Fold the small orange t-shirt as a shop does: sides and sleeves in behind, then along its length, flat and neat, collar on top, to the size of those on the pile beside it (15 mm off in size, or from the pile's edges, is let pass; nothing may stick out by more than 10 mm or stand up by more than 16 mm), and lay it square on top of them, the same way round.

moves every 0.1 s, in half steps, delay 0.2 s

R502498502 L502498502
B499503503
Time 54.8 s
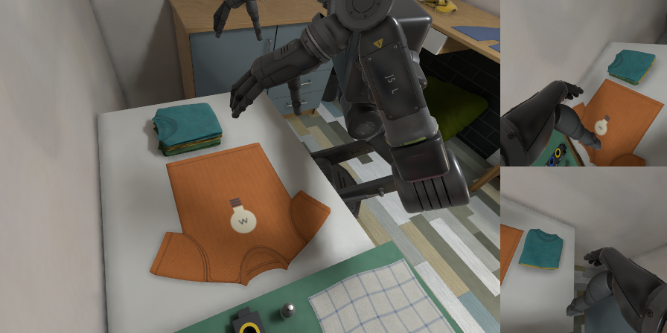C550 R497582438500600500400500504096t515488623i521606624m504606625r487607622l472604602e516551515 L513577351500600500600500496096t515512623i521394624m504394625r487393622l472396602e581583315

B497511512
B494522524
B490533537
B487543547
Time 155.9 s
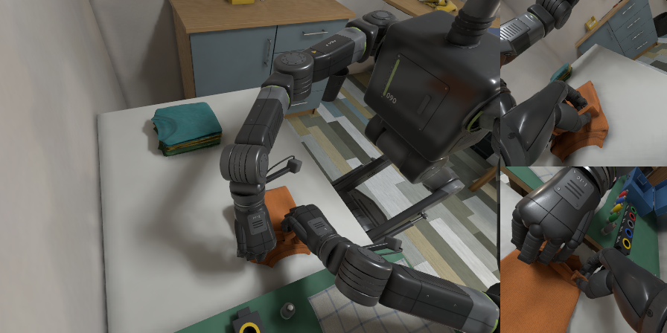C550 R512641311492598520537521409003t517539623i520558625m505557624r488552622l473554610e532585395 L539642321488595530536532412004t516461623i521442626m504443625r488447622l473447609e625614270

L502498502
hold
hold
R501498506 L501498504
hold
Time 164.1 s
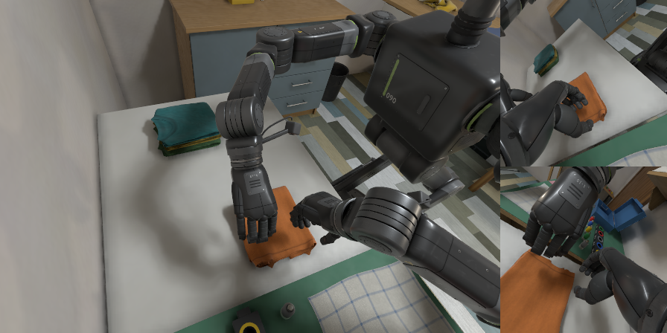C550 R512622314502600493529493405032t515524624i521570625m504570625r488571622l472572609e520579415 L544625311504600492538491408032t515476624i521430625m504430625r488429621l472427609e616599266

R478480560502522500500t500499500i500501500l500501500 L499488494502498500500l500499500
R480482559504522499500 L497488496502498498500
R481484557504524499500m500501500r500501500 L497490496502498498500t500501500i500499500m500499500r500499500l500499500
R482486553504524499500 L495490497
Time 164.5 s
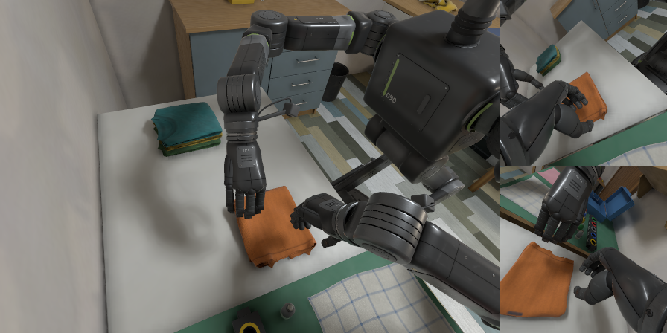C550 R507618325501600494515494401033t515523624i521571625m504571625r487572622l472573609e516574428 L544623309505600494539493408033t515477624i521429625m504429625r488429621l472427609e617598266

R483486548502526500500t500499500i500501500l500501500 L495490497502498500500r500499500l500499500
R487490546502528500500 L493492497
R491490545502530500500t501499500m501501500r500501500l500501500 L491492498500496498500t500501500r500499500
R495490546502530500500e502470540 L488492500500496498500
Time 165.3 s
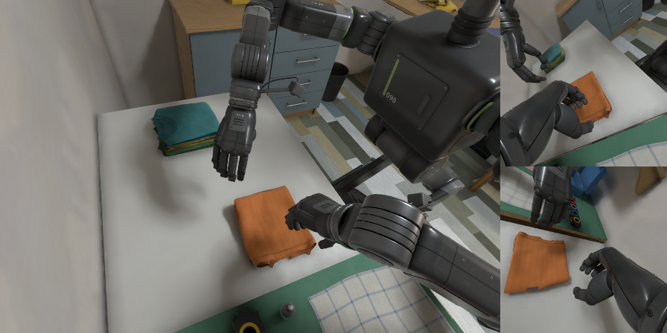C550 R502614345500600497477498403036t515521624i521572625m504573625r487573622l472575609e515565448 L541621308507600496542493410036t514479624i521428625m504428625r488427621l472425609e614598266

R511494543499536496500t500499500i500501500l500501500 L482494502500496498500i500499500m500499500r500499500l500499500
R512494540501536496500 L480494502
R514494536499536496500t500499500e507482523 L478494501500496498500t501501500
R514496530499536496500e505484515 L478494501502496498500
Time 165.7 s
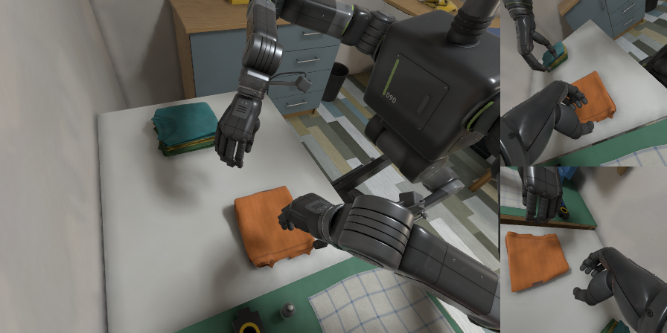C550 R503614353502600497455498411038t515520624i521573625m504574626r487574622l472576609e516561456 L537620308509600497544493411038t514480624i521427625m504427625r488426621l472424609e610597268

R515496523499536496500t500499500m500501500r500501500l501501500e504486509 L478496501502496498500l500499500
R516496517499536494500e502490500 L478496502502496498500
R517496511499536496500e501486487 L476494501
R518500509499536496500 L476496501500496498500
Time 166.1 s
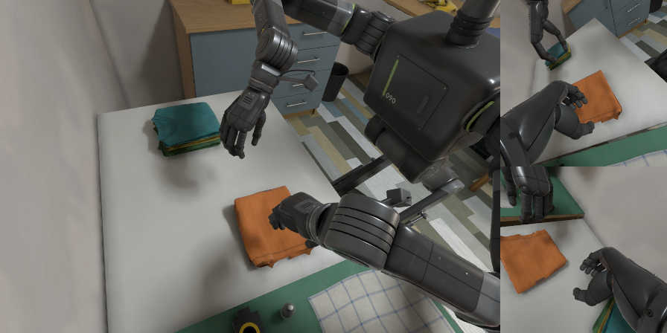C550 R506613359504600495434499425040t515520624i521574625m504574626r487574622l472576609e517559459 L533620308511599498546493412040t515481624i521426625m504426625r488425621l472424609e606597269

R518500507499534496500i500501500 L473494499500496498500t500501500i500499500m500499500r500499500
R518498507497534496500 L474494501502496498500
R519498504497534496500 L472494504502496498500
R517498505497536496500 L470494504502496498500
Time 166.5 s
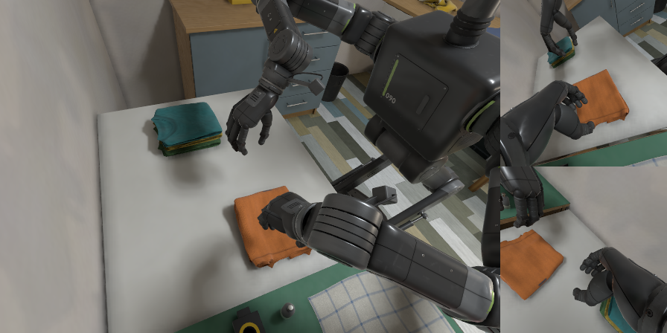C550 R509613361506600493418501443040t515519624i521574625m504575626r487575622l473577609e517556457 L528619307513599499549493413040t515481624i521426625m504426625r488425621l472423609e601596271

R517500505499534494500t500499500r500501500l500501500 L470496504500496498500l501499500e472486514
R515500503497534495500 L470496504500496498500
R513502501497532496500 L471496506500496498500
R512502500497532496500e500492471 L471498508501496496500
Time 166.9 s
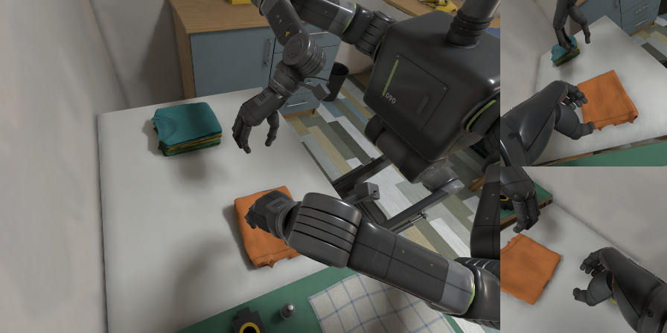C550 R512614361506599490407502464041t515519624i521575625m504575626r487575622l473577609e517555453 L521619308515599500551493414041t515481624i521425625m504425625r487425621l472423609e595595274

R510502500497530496500 L471496506501496496500
R508500498497530496500 L473496506500494498500
R507502496497530496500 L473498510500494498500
R508502488498530498500 L474498512
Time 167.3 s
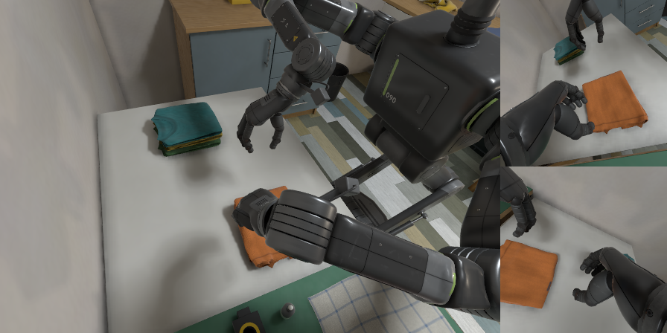C550 R514614361506599486401504486042t515519624i521575625m504575626r487576622l473578609e517554448 L515618309517598501553492416041t515481624i521425625m504425625r487425621l473422609e590592278

R509504482498528498500 L472496514502496498500
R509504474495526497500 L474496514502496498500
R510504469495526497500 L475498515502494498500
R511506465497524496500 L475498517500494498500
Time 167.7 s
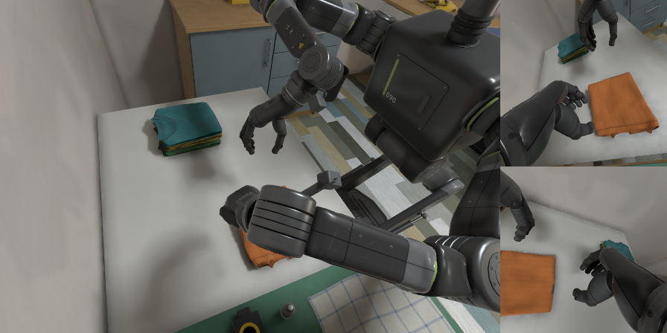C550 R516615359505598483400506506042t515519624i521575625m504575626r487576622l473578609e517554441 L510618311519598502555491417041t515481624i521425625m504425625r487425621l473422609e585591282

R512506461498524498500e508504441 L477498517500494498500
R510506459496522499500e511504443 L477496517500496498500
R508506462496522499500e511506447 L479498517500496498500
R509506463496520499500e512506450 L477496517500496498500
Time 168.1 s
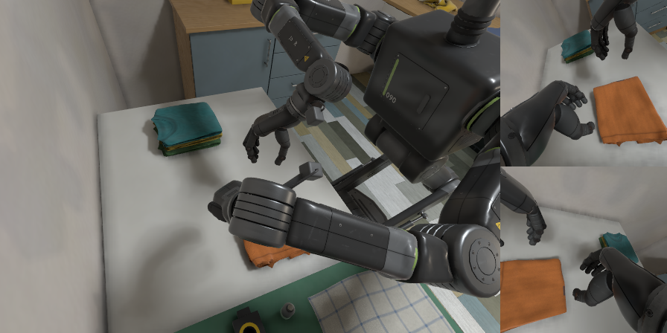C550 R517616351504598480403509523042t515519624i521575625m504575626r487576622l473578609e518556430 L505618314521598503558490419041t515481624i521425625m504425625r487425621l473422609e580590286

R509506465498518498500 L481498516502496498500
R506502478 L488498511
L497498507
R500498502498502500500
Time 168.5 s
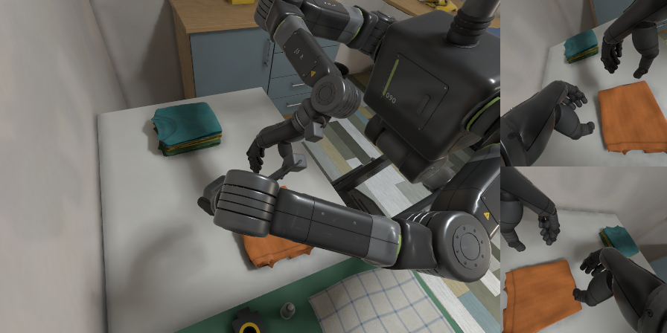C550 R519618343502597477407510536042t515519624i521575625m504575626r487576622l473578609e520556420 L500618317523597504560490421041t515481624i521425625m504425625r487425621l473422609e576588290

R501498504
hold
hold
B499503497
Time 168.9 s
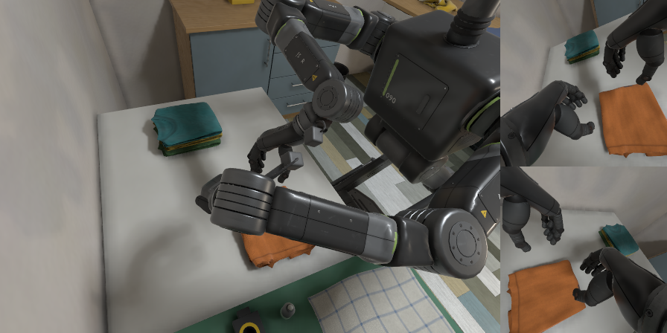C550 R519618342501597477408510538042t515519624i521575625m504575626r487576622l473578609e521557418 L500618317523597505561490421041t515481624i521425625m504425625r487425621l473422609e575588291

B497511487
B494522472
B491535456
B489545444
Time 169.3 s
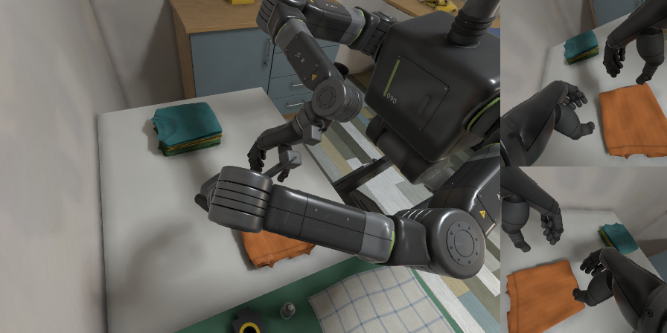C550 R519618343501597476409511540042t515519624i521575625m504575626r487576622l473578609e522557419 L499618319523597504559489420041t515481624i521425625m504425625r487425621l473422609e575588290

B488554434
B487559427
B487562422
B487562422
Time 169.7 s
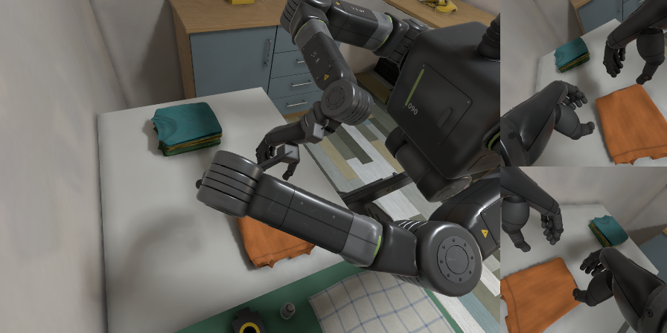C550 R523618345497597477417510555042t515519624i521575625m504575626r487576622l473578609e536557420 L499618324523597501545490411041t515481624i521425625m504425625r487425621l473422609e570588285

B487560426
B487555433
B489547441
B491537453
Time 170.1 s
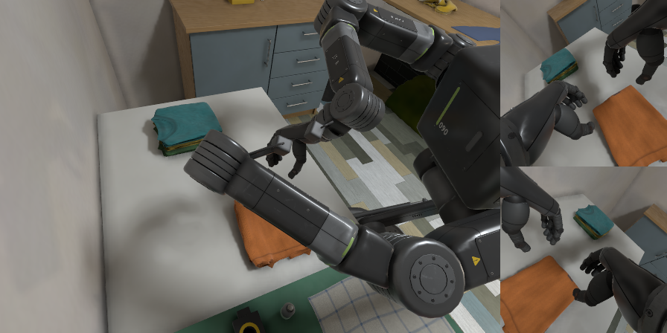C550 R527618348492597478431510571042t515519624i521575625m504575626r487576622l473578609e557557418 L500618333523597496525490404041t515481624i521425625m504425625r487425621l473422609e560588279

B494526467
B496514483
hold
hold
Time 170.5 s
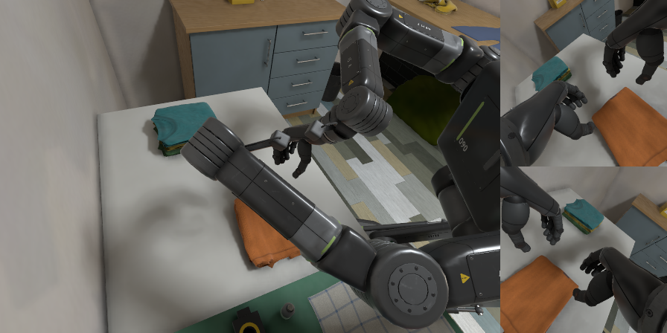C550 R530618349489597479440510579042t515519624i521575625m504575626r487576622l473578609e570557415 L501618337522597493513490401041t515481624i521425625m504425625r487425621l473422609e553588277

hold
hold
hold
hold
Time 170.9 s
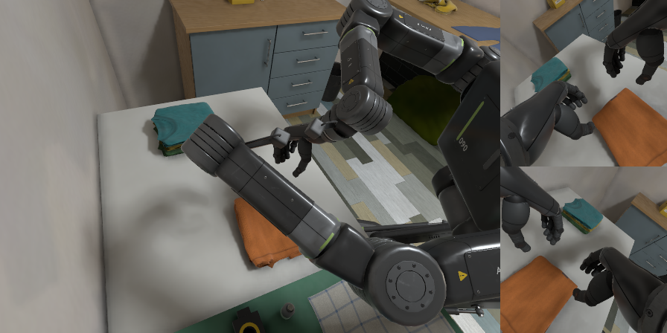C550 R530618350489597479440511579042t515519624i521575625m504575626r487576622l473578609e571557414 L501618338522597493512490401041t515481624i521425625m504425625r487425621l473422609e553588276

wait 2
R502500502 L502500502
R502502502 L502502502
R502506502 L504506501
R500510502r500499500l500499500 L505510503
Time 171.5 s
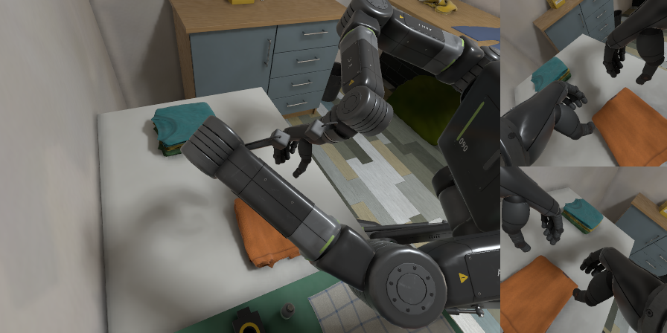C550 R530618349489597479440510579042t515519624i521575625m504575626r487576622l473578609e571557414 L501618337522597493512490401041t515481624i521425625m504425625r487425621l473422609e553588276

R500516502 L505514503498500500500
R500520502498500498500t500501500 L503518504t500499500l500501500
R502524502i500499500 L503522504498500500500
R501526504i500501500m500499500 L505526503498500500500r500501500
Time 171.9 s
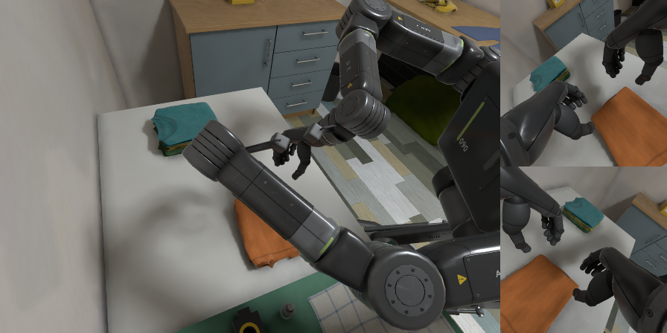C550 R530621349489597479440510579042t515519624i521575625m504575626r487575622l473577609e570558414 L502621337522597492512490401041t515481624i521425625m504425625r487425621l473422609e554589276

R500528502i500499500 L505530505i500501500m500501500
R500530502498500498500i500501500r500499500l500499500 L505532505498500500500i499500500m500501500l500501500
R500534502t500505500i500498500m500499500 L505532505t500495500i499502500
R499534504t500501500r500499500l500499500 L505534505496500499500t500499500i499500500r500501500l500501500
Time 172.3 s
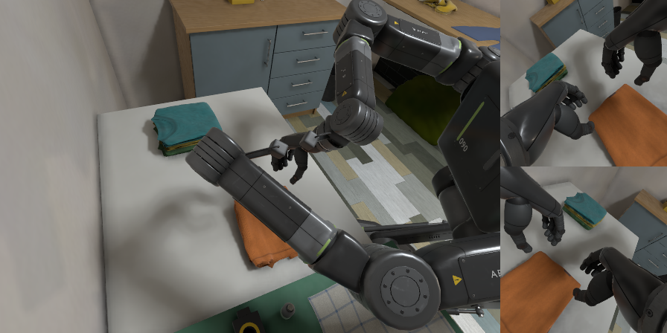C550 R530626350490597478440512579040t515519624i521575625m504574626r487575622l473577609e570562414 L502626338522597491512488401040t515481624i521425625m504425625r488425621l473423609e554592276

R500536502498500498500t500504500i500498500m500498500e498518498 L505534505t500496500i500503500m500502500
R500534502t500499500m500499500r500499500l500499500 L505534505498502500500t499500500i501500500m500501500r500501500l500501500
R500534502 L505532503498502500500t500501500i501501500m500501500
R500532502498500500500l500499500 L505532503r500501500l500501500
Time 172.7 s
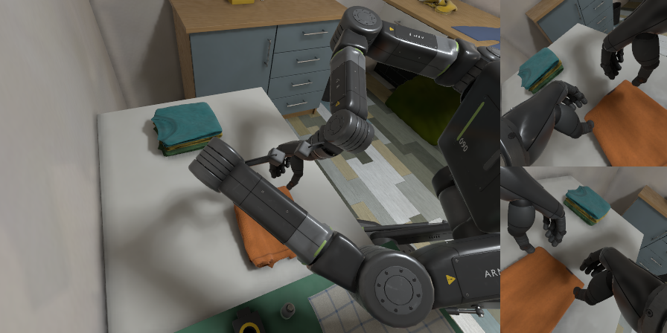C550 R530633350491597477440514579036t515522624i521573625m504573625r487574622l473576609e569566415 L502633339523597489512486402037t515478624i520427625m504426625r488426621l473424609e554595277

R500530502498502498500 L505530505498500500500t500501500
R501528504498502498500 L505528505498500500500
R500526502 L505524503498500500500
R500520502r500499500 L504520501498500500500t500499500r500502500l500502500
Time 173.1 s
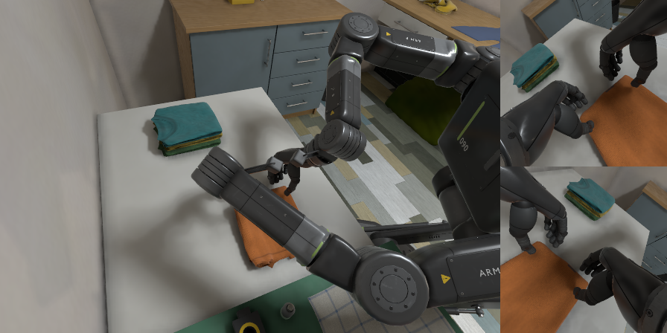C550 R529640350492597476441515579037t515521624i521573625m504572625r487573622l473575609e569570415 L503640339523597488511485402036t515479624i521427625m504427625r488427621l473425609e555598278

R500516502t500501500i500499500 L504518501m500501500r500501500l500501500
R500512502 L503514504
R500508502498500500500 L503508504r500499500
R502506500 L504506501
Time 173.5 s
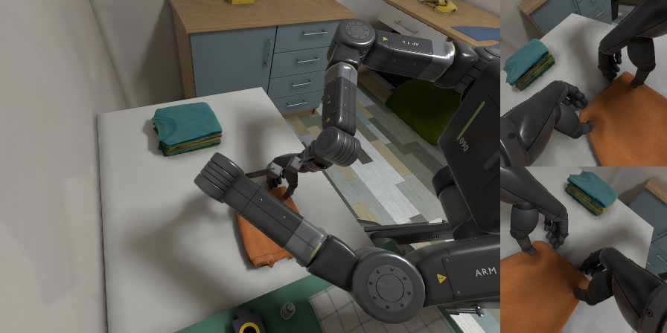C550 R529645350493597475441516579037t515521624i521573625m504572625r487573622l473575609e569573414 L503645340523597487511484402036t515478624i521427625m504427625r488428621l473426609e556600279

hold
R502502500500500498500t500502500i500498500m500499500r500499500l500498500 L502502500498500500500t500498500i500502500m500501500r500501500l500501500
Rt500505500r500495500l500494500 Lt500495499r500506500l500505500
R502502502498500498500t501511498i500495499m500497499r500495500l500494500 L502500500496500499500t501489498i499505499m500503499
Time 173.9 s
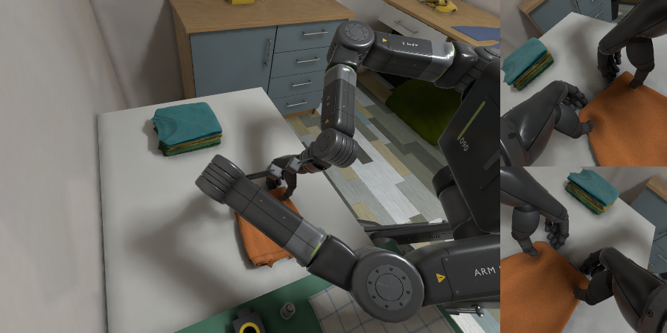C550 R529646350492596475441516579036t515522624i521572625m504572625r488572622l473575609e569574415 L504646340522597487511484402035t515478624i521427625m504428625r488428621l473426609e556601279

R502502502496500499500t501516496i500492498m500495499r500495500l500495500 L502500500t501483496i499508498m500504499l500504500
R502500502495500497500t502518495i500491498m500494499r500497500l500497500 L502500502496500499500t501482495i499509498m500505499r500502500l500502500
Rt501513496i500493499m500495499r500497500l500497500 Lt501486496i500507498m500505499r500502500l500503500
R502500500497500496500i500495499m500496499r500497500l500497500 L502500502496500501500i500506499r500503500l500503500
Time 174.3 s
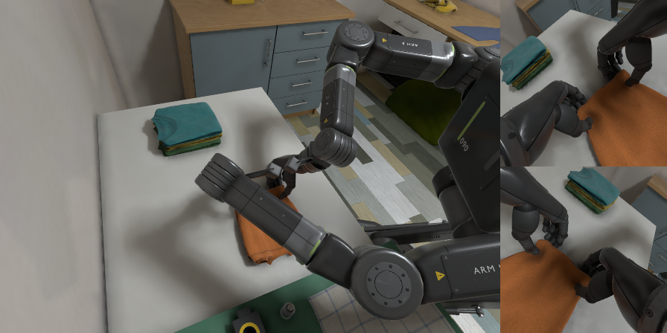C550 R529646350493596474441518579022t516531623i521566624m504569624r488567621l472569609e569574415 L503646340523596485511482402022t516469623i521433624m504431624r488433621l472431609e556600280

Ri500496499m500496499r500497500l500497500 L502500500496500501500t500494499i500506499m500504500r500503500l500503500
R502500502496500499500t500504499i500496499m500497500r500497500l500497500 L502498502496500499500l500503500
R502498502496500499500t500505499i500495499m500497500 L502498502496500499500t500493498i500506499m500504500r500502500l500503500
R502498502495500497500t500506498i500495499m500497500r500498500l500498500 L502500502496500499500t500492498i500506499r500503500l500503500
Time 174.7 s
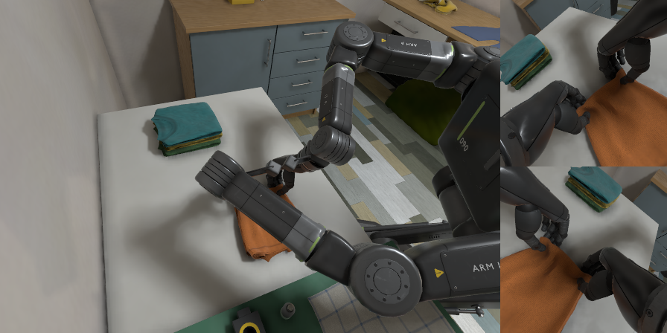C550 R529647350495596472442520579007t517541620i521561623m504563623r488563621l472565609e569575416 L503647340523596482511480403008t516460621i521438624m504436624r488437621l472434609e555600281

Rt500507498i500494499l500498500 L502500500496500501500i500507498m500504499
R500498500498500498500t499501500i500497500m500498500r500498500l500498500 L502500500496500501500t500493498i500506498r500503500l500502500
Rt499496502i500500501m500500501l500498500 Lt500497499i500505499m500502500l500502500
Rt499496502r500498500l500498500 Lt499500500i500503500
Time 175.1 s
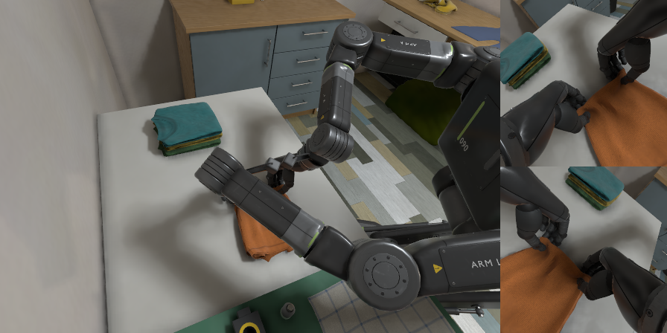C550 R529647350497595469442523578005t517541621i521560624m504562624r488560621l472562609e569575417 L503647340523595480511477403006t516460622i521438624m504438624r488440621l472438609e555599282

R502500502t499496501 Lt499502501i500502500m500501500
Rt499498501m500499500r500498500l500498500e500494500 Lt499503501i500501500r500501500l500501500
Lt499503501
Lt499503501
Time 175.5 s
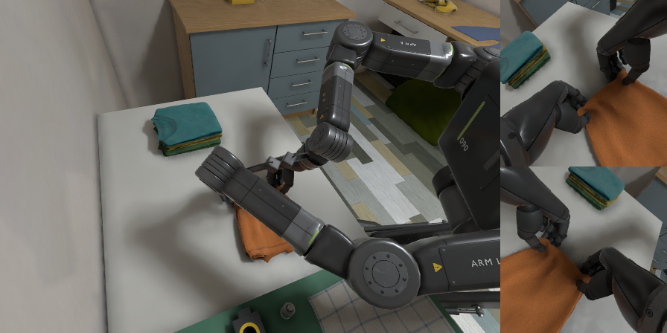C550 R529647350497595469442524578010t516537623i521561625m504561625r488558621l472560609e569575418 L503647340523595479511476404008t516462622i521439625m504438625r488442621l472440609e555599283

Rt500499500 Lt499503501i499500500
Lm500500501
Lt500501500
Rt500504499i500497499m500499500 Lt500495499i500503499m500501500
Rt500506499m500498500 Lt501488496i500507498m500503499r500501500
Lt501484494i500509497m500504498
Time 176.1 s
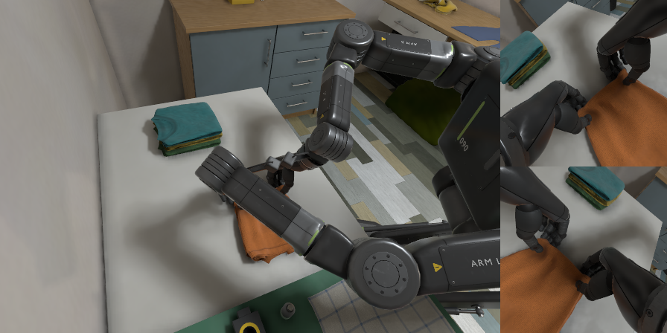C550 R529647350497595469442524578010t516535623i521561625m504560625r488557621l472558609e569574417 L503647340523595479511476404011t516465623i520438625m504439625r488442621l472441609e555599283

Rr500499500 Lt501485494m500504498l501501500
Rt500504499i499497500l500499500 Li500508498
hold
Rt500505499m500498500r500499500
R502498500i500497499l501499500 L502498502m500504499r500501500l500501500
R502492500i500496499r500498500 L502492500i500508497
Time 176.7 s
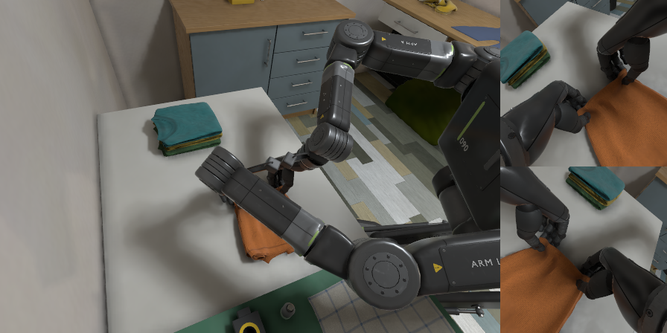C550 R529647350497595469442524578006t516538623i520559625m504559625r488556621l472557609e569574417 L503647340523595479511476404005t516461622i521441625m504441624r488443621l473442609e555599282

R502484498t500508498i500495499m500497499l500498500 L504484499t501486495
R504478497502500502500t500506498i500496499 L504478497502500502500
R504476497t500506498i500496499r500499500 L504476497t501492498i499505499m501502500
R505474495502500502500r500499500l500499500 L505474495504500501500t500497499i499503499m501501500r500501500l500501500
R503472495502500502500 L505470495m500502500
